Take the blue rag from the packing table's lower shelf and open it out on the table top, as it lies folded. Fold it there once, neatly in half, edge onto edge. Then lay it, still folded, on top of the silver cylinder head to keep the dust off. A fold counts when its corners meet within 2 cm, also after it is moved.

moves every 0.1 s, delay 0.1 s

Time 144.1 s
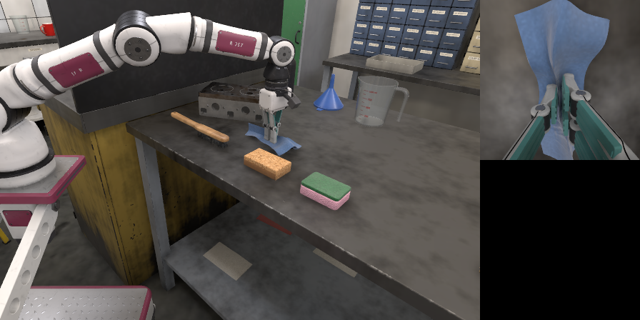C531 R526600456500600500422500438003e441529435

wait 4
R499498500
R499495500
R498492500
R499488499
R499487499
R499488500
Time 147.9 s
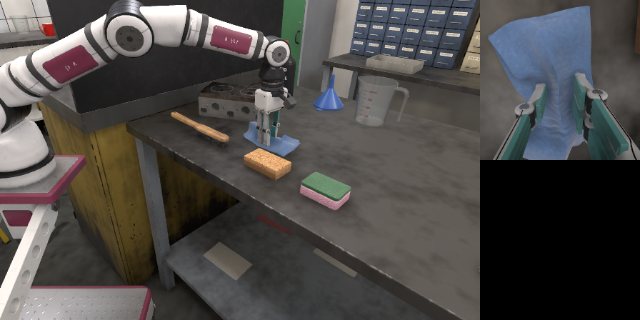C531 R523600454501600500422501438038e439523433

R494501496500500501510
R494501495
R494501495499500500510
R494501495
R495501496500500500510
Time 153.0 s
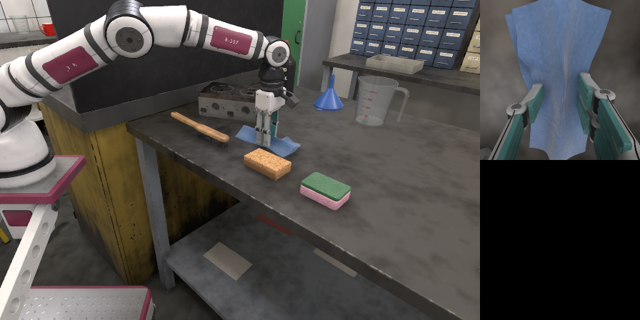C531 R522600455500600500436500423040e439523432

R502503503500500500493
R502503503500500500490
R501503503
R501503503500500500490
R502503503500500500490
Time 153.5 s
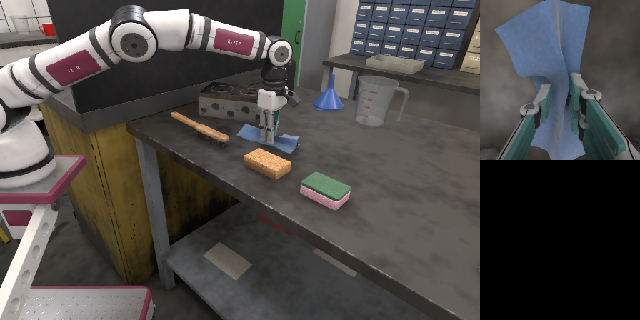C531 R524600456500600500436500423020e440526434

R502503503499500500494
R502502503499499500494
R501502503
R501502502500500501500
R500502502
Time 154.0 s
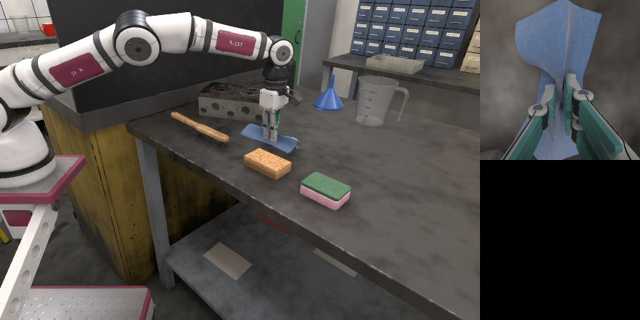C531 R526600458501600500436500423008e441529436

hold
hold
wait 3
R499496500
R498488501
R498473501
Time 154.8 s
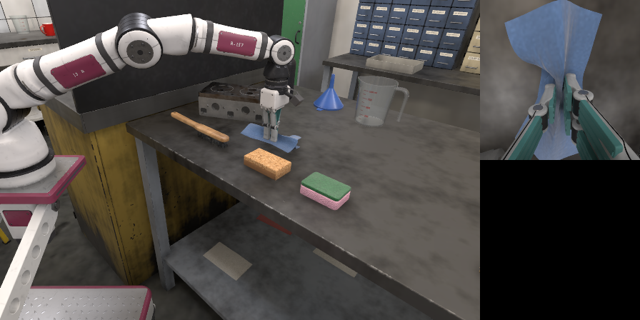C531 R526599459500600499436499423007e442530437

R498460502
R497455504
R495457507501499500500
R492460513501497499500
R490463519501496498500
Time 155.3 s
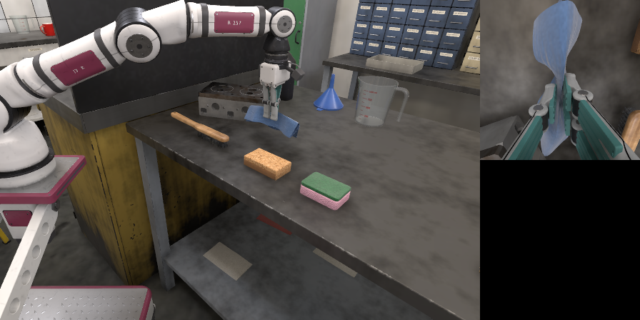C531 R525581461500600500437500423007e440527440

R486468526500495499500
R484474530500493500500
R483480534500492501500
R482485535500493501500
R481490537500493501500
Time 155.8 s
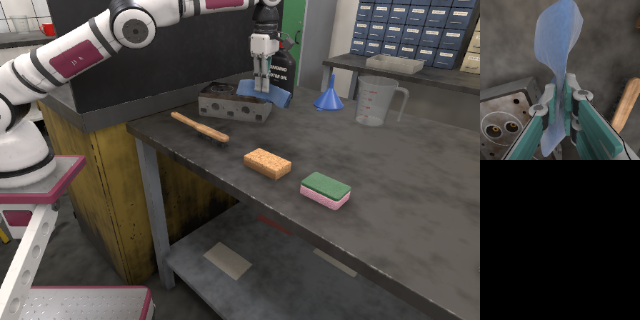C531 R518565476501600501445501416007e435521448

R481492537500492501500
R481495538500492500500
R481497537500493500500
R481498537500493500500
R481500537501492500500
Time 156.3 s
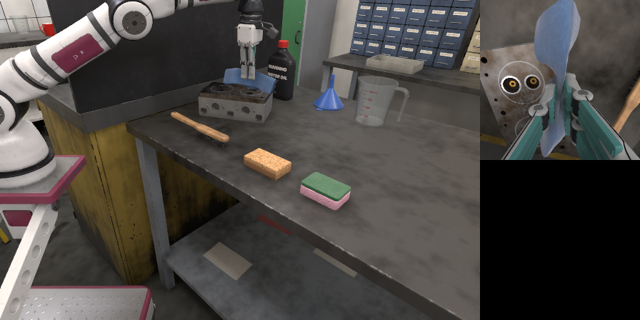C531 R507563497500600500458500409007e431517458

R482499535501493500500
R485498530500494500500
R488499524500495500500
R491499516501496500500
R495497507
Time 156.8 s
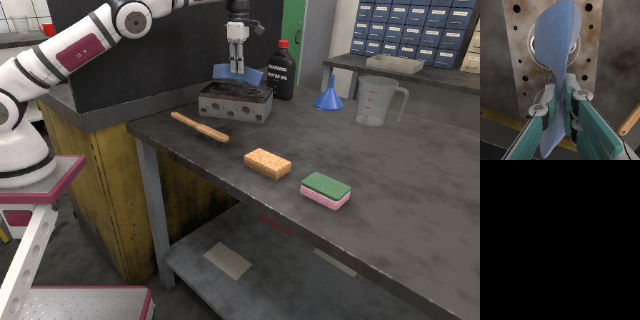C531 R499563515500600500469500405007e427519467

R498497501
hold
R499498499
hold
hold
R501501502
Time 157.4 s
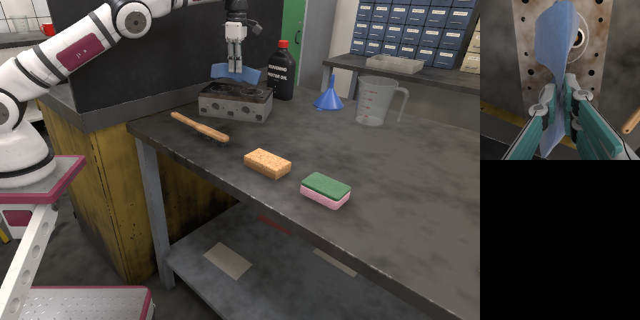C531 R498563517500600501471501404007e427518468

R502504506499500500500
R503508509
R504509510
R503508507
R501507504
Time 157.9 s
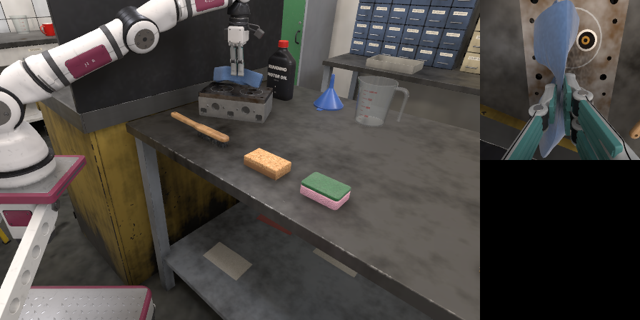C531 R500568521500600500471500404007e429529475

R500506498
R498506494
R496504491
R496505491
R497505494
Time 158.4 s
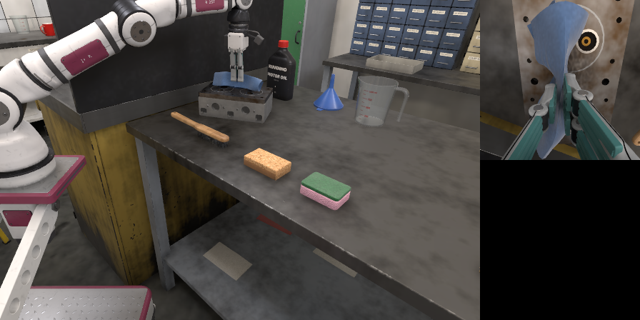C531 R499572520500600499471499404007e429524471

R498504498
R500504502
R501505504
R501507505
R501506505
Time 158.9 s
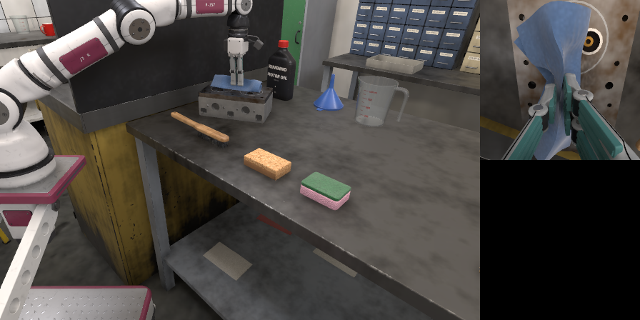C531 R500576520500600500471500404007e429522469

R500504503
R499501501
R499499499
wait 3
R498496499
R497494499
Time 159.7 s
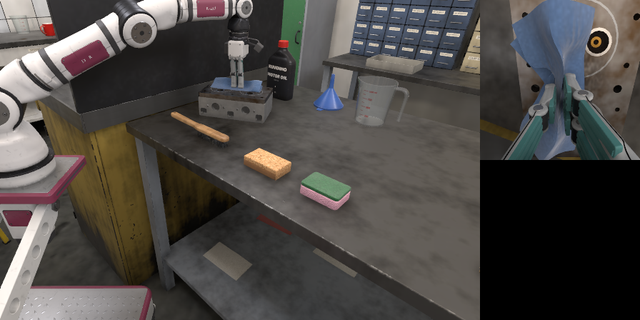C531 R500578521500600500471500404007e429525471

R493493499501500499500
R489494498
R486495497
R485497498e494482489
R485498498e495484490
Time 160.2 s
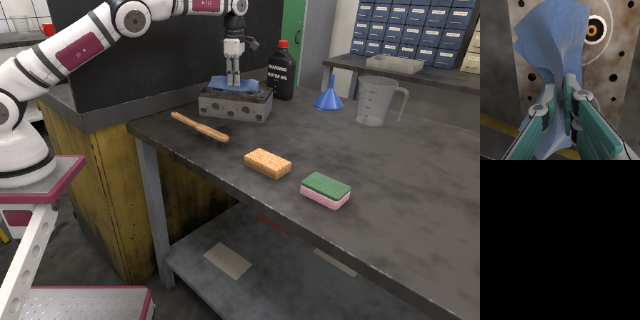C531 R496576521501600500471501404007e426517467

R486499499
R488500499
R492501499
R495500499
hold
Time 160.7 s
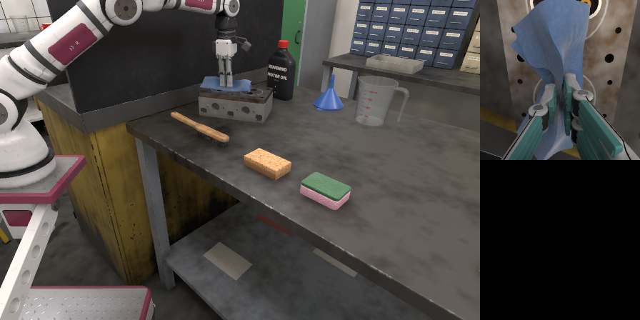C531 R490577521501600500471501404007e423510463

hold
hold
R504498500501500500500
R509497501503500499500
R512497501505500499500
R513496500505500499500
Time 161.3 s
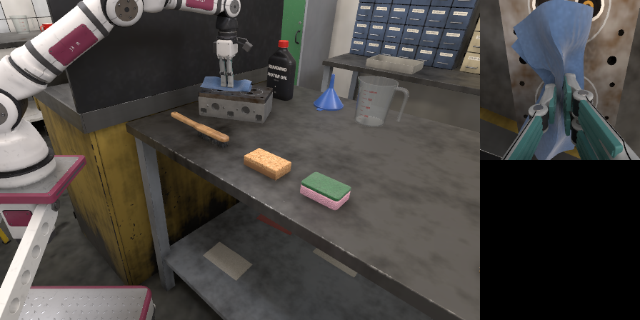C531 R491577521501600502470503405007e424511463

R514498500505500498500
R514499500505500498500
R511500499
R506501499
R502501499
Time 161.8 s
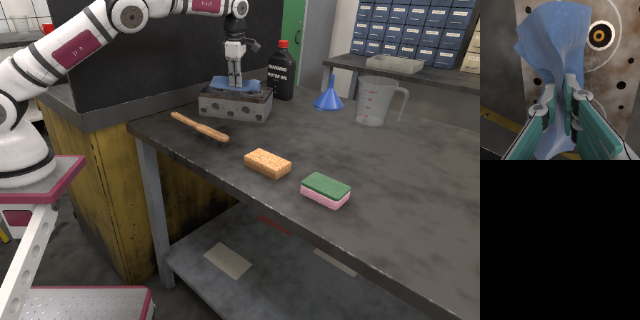C531 R499577522503599510470511405007e427515462

hold
R499498499501500500500
hold
hold
R499499499500499499500
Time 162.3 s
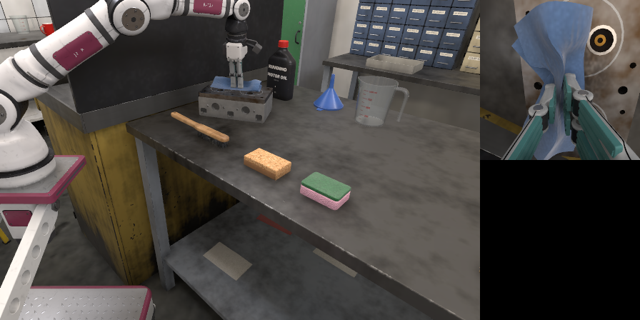C531 R500578521503599511470511405007e428516462

R499499499501499499508
R499499497
R498498495501500500515
R498497494
R498498493500500500509
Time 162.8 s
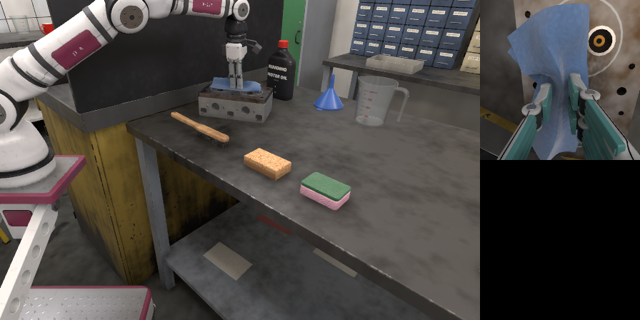C531 R499578521504599512471513405023e427514460

R498498494
R497498494501500499509
R497498494
R498498494501500500509
R498498494
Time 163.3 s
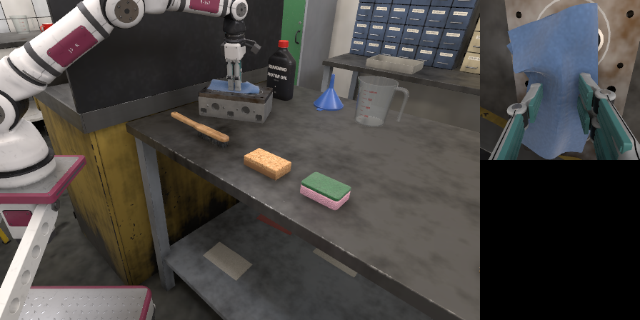C531 R498578518504599513471514405041e426510457

R498498494500500500509
R498498495
R498498495501500500500
R498498496
hold
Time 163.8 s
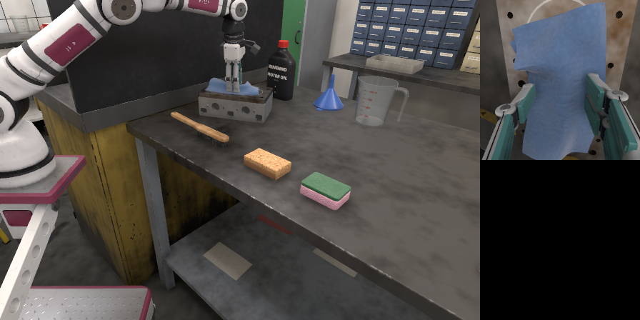C531 R498578516504599514471514405058e426509454

hold
hold
R499487499
R499477499500502500500
R500476500500508500500
R500482501499515501503
